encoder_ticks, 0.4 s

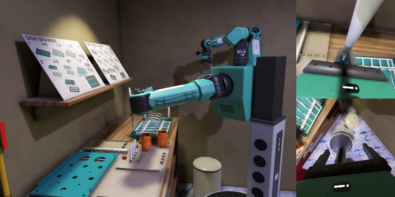R joints 162 37 -132 120 -39 79 -123, 399 -179 425, 0 0 -100, 0 -100 0, 110. L joints 73 68 -81 123 34 -86 89, 596 403 175, 62 39 -69, 53 -85 -1, 17. Torso joints 600. Base. Camera -530 1232 546, 74 -64 -19, -66 -75 -4
3893,2469,552,3418,1609,2946,645,110,2882,2817,1129,3442,2440,1067,3056,17,600,0,0,2048

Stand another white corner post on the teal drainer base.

3893,2469,552,3419,1609,2946,645,110,2846,2804,1110,3441,2357,1114,3066,10,600,0,0,2048
